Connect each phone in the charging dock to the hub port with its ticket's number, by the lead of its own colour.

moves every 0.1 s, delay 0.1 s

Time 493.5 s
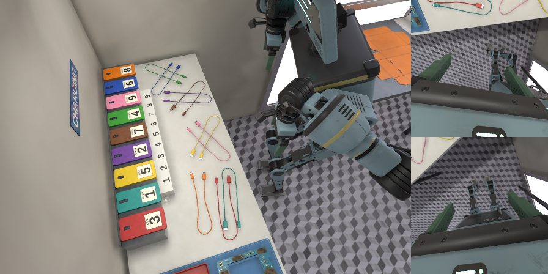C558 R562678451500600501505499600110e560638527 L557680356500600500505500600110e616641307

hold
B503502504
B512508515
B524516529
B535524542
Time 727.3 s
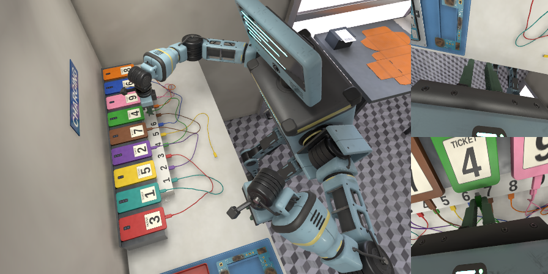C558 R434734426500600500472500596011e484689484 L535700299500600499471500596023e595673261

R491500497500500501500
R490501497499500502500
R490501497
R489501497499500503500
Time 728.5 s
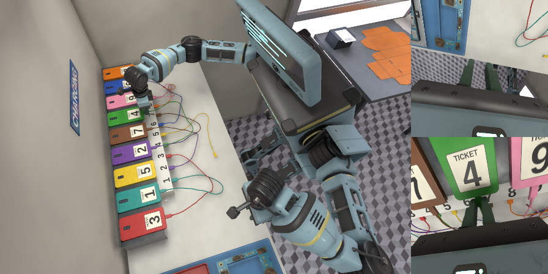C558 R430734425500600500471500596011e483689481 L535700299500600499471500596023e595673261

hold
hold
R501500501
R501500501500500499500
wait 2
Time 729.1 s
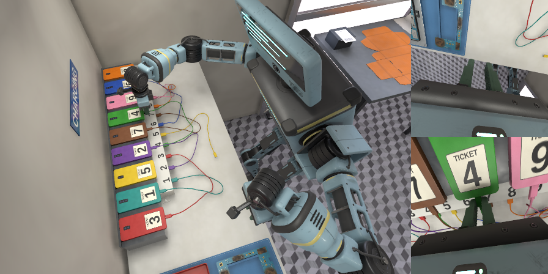C558 R430734425500600500471500596011e484689481 L535700299500600499471500596023e595673261

R500500500500500500512
hold
hold
hold
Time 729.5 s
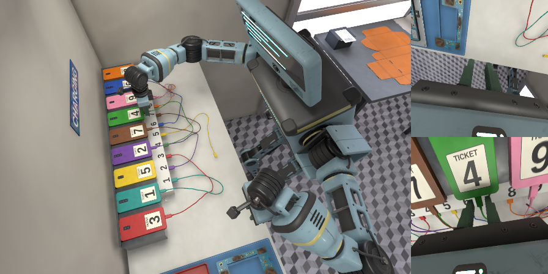C558 R430734426500600500471500596023e484689481 L535700299500600499471500596023e595673261

R501498500
R504488501
R510477503
R526477508e505490522
R539483512e509493533
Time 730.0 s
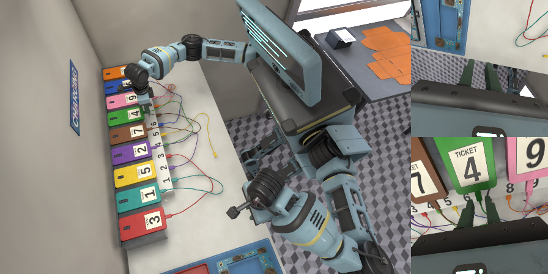C558 R432729426500600500471500596023e484687483 L535700299500600499471500596023e595673261

R539490513
R531495510
R517499505
R506501501
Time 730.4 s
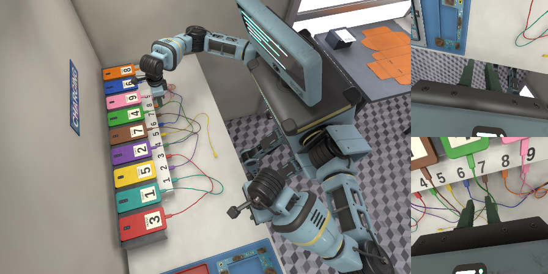C558 R448724431499600499471500596023e488685495 L535700299500600499471500596023e595673261

R501501500
hold
hold
B500504500
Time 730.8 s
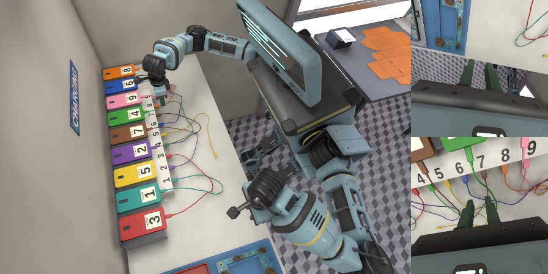C558 R449724431500600499471501596023e488685496 L535700299500600499471500596023e595673261

B500510500
B499517500
B499524499
B499529499
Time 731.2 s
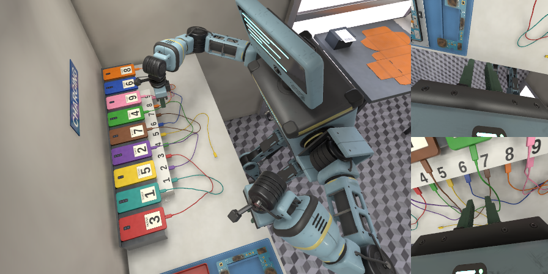C558 R450724428500600499471501596023e490685493 L536700296500600499471501596023e597673257

B499531500
B498532500
B498532499
B499530499
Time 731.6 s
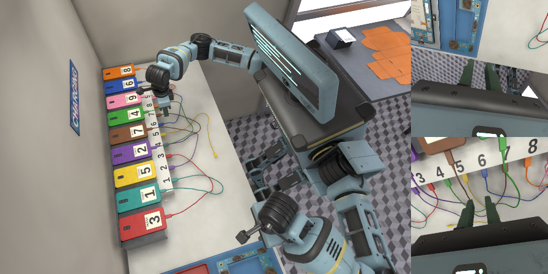C558 R455724415500600499472501596023e494685480 L540700282500600499472501596023e601673245

B499526500
B499521500
B499515500
B500508500
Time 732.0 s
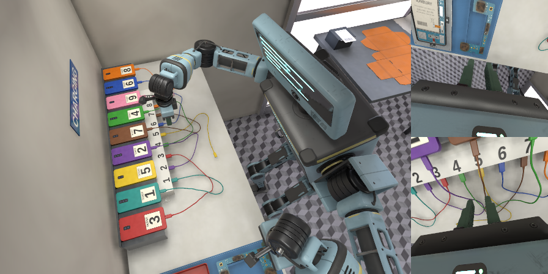C558 R459724404500600500472500596023e498685469 L544700271500600500472500596023e605673233

hold
hold
hold
hold
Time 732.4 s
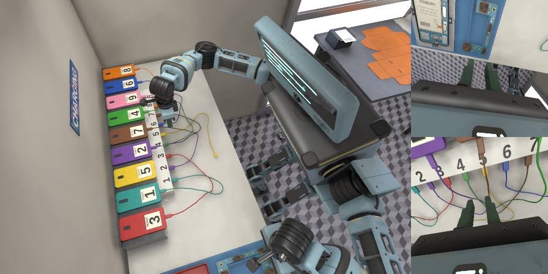C558 R460724402500600499472501596023e499685467 L545700269500600499472500596023e605673232

hold
hold
hold
R512504495500489500500
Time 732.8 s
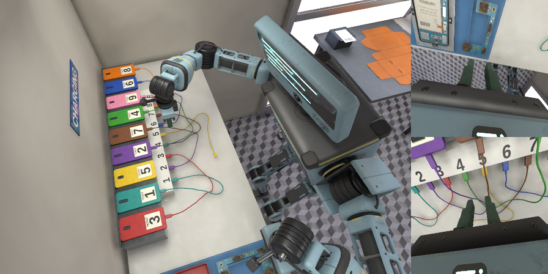C558 R460724402500600499472501596023e499685467 L545700269500600499472500596023e605673232

R525509489501477500500
R535512484501468501500
R541514481500462501500
R544516480500459500500e499506497
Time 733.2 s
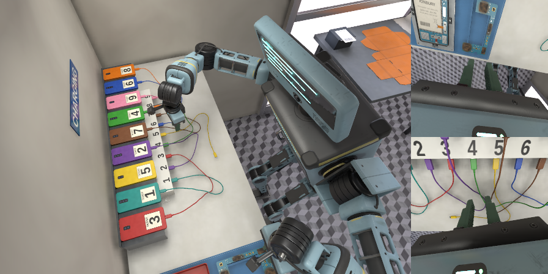C558 R469727398500600500444500583023e499688467 L545700269500600499472500596023e605673232

R544515479500459500500
R545515480500459500500
R545516480500458499500
R544516479500458500500
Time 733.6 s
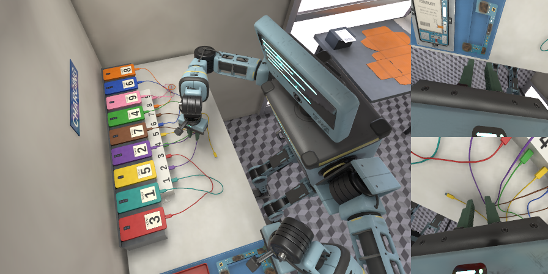C558 R489734389499600500406499534023e498691465 L545700269500600499472500596023e605673232

R543516480500461500500e494507479
R535516484501468500500
R525515489500476500500
R514510494500487499500
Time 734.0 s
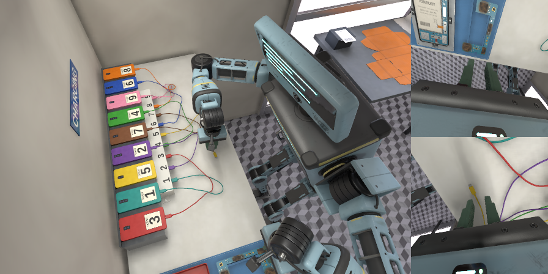C558 R507741380499600500403499476023e495695456 L545700269500600499472500596023e605673232

hold
hold
hold
hold
hold
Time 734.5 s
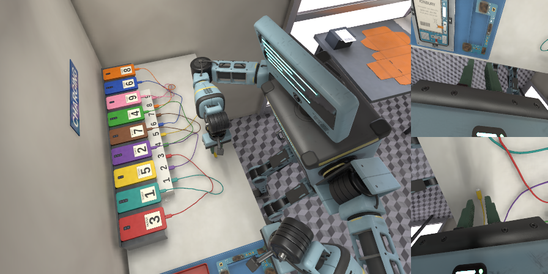C558 R510744379500600500406500465023e495696454 L545700269500600499472500596023e605673232

R499512504
R499524507
R499530507500499500500
R500530505
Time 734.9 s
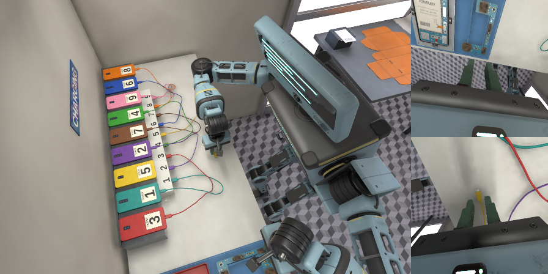C558 R510750381500600500406500465023e496699456 L545700269500600499472500596023e605673232

R500523503
R500513501
R500505500
hold
